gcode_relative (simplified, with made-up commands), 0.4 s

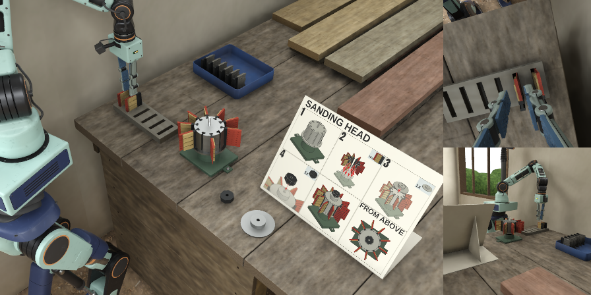R 463 -14 113, -1 1 -100, 25 97 1, 26. Base. Camera -578 -928 1105, 65 35 -68, 50 -87 3

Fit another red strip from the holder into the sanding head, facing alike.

G91 G1 X0.4 Y0.2 Z-5.3
